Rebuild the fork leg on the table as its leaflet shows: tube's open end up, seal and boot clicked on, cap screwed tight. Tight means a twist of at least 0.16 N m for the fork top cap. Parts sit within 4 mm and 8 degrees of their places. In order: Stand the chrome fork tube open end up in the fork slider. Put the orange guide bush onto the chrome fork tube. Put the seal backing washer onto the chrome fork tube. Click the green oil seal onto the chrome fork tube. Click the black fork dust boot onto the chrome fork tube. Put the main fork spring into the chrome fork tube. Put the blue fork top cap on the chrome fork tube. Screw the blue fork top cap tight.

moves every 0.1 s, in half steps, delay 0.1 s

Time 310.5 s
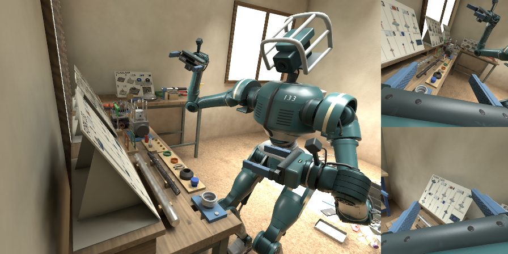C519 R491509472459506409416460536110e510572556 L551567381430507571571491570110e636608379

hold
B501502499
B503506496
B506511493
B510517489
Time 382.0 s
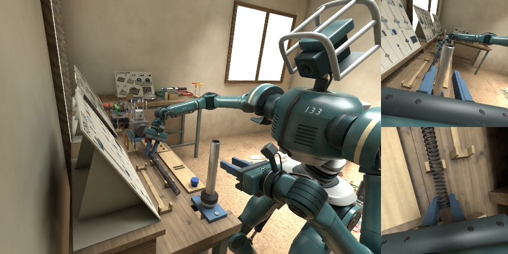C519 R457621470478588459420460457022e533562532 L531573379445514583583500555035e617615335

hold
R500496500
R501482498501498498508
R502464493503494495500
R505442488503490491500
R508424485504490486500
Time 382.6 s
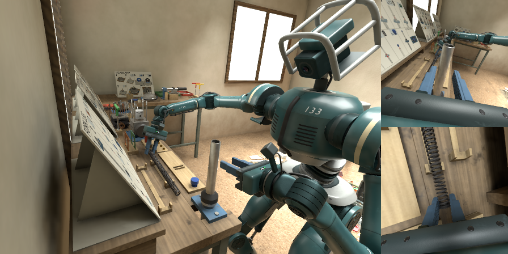C519 R457617470480589459420461455022e532561531 L531573379445514583583500555035e617615335

R513408479503490482500
R515402473504492480500
R517400466504494480500e463474461
R522402462504498478500e465466460
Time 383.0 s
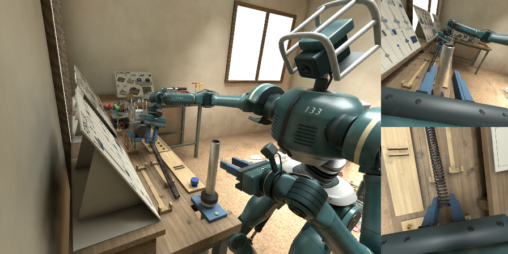C519 R460602466491591460420470448022e527558526 L531573379445514583583500555035e617615335

R527406456503502476500
R529408450501504477500
R533412442502506479500
R535416437500510479500
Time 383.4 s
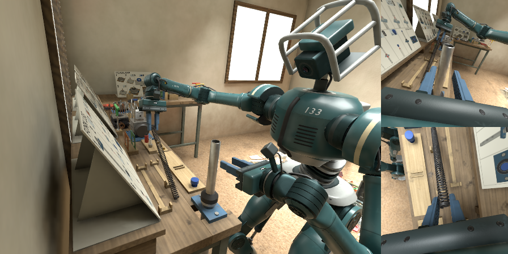C519 R464582458507593463417485447022e520551517 L531573379445514583583500555035e617616335

R538424432498512480500
R539428428497512482500
R541436423496514487500
R545442420495514489500
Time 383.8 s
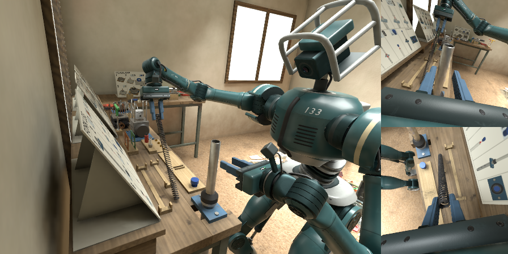C519 R473563442519590462411499454022e514545507 L531573379445514583583500555035e617616335

R545448415493514492500
R545454415494514494500
R541464421493512496500
R535470431493510498500
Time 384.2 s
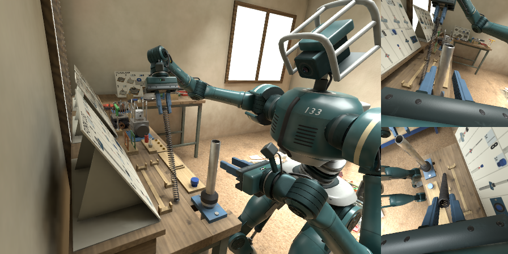C519 R482552425521588457407504463022e512542499 L531573379445514583583500555035e617616335

R527480450493508498500
R517486468
R510494484
hold
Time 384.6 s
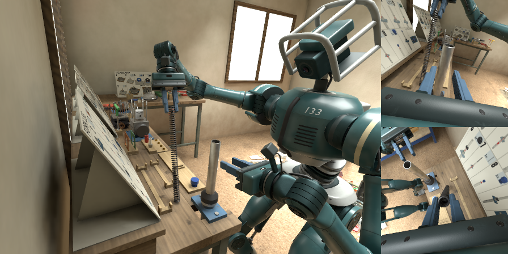C519 R488547414519586453405504468022e510540494 L531573379445514583583500555035e617616335

hold
R498500501498500501490
Re503484510
R500500500500500500500e510466520
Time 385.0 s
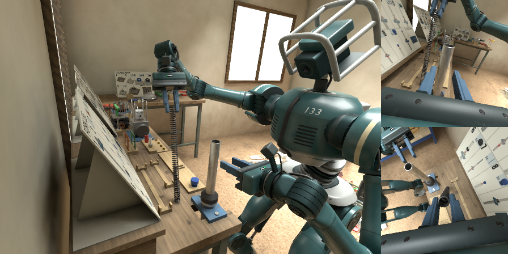C519 R488547413519586452405503468022e510540494 L531573379445514583583500555035e617616335

R501500502e513458521
Re513458517
Re515456516
Re514458511
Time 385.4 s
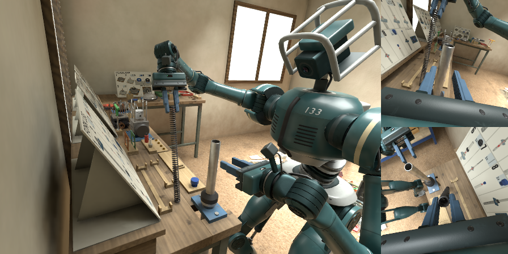C519 R488547413519585452405503468021e513533498 L531573379445514583583500555035e617616335

R501500502e516456510
Re517454507
Re518454505
Re519454501
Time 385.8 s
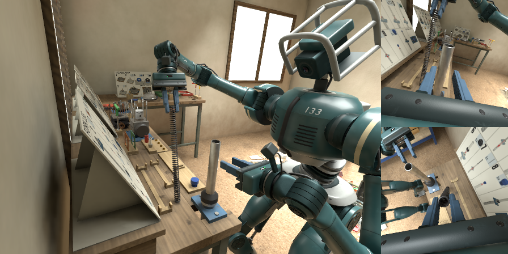C519 R489547413519585451405503468021e516524500 L531573379445514583583500555035e617616335

Re518458499
R499500502504502501500e520456496
Re521454494
R499500502502500501500e522456491
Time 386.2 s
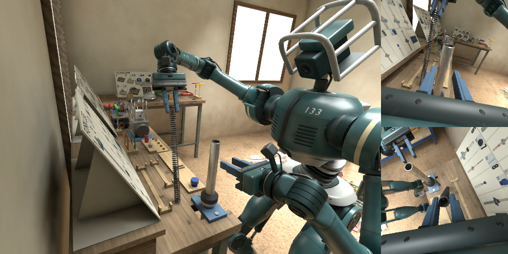C519 R489547413519585452405503468021e520515500 L531573379445514583583500555035e617616335

Re515474493
hold
R500488500
R502470501
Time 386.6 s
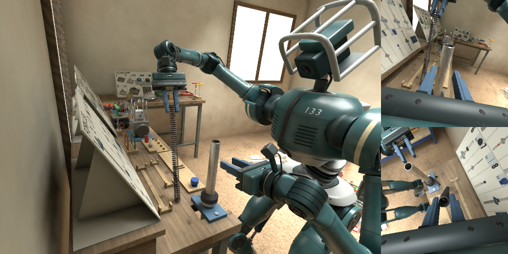C519 R488547413519586452405503468021e523509499 L531573379445514583583500555035e617616335

R506440500
R506418500498502501500
R506398500496502501500
R509390502
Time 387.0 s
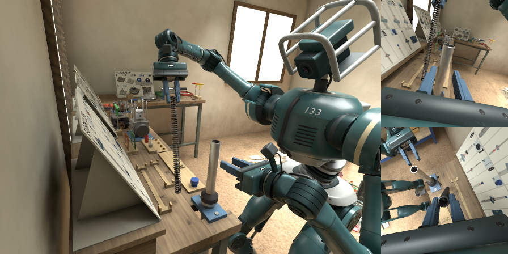C519 R489539413519586453405503468021e524506497 L531573379445514583583500555035e617616335

R509386502497502503500e519460467
R508386500e523458458
R508386500499502502500e524460447
R508388500e526462434
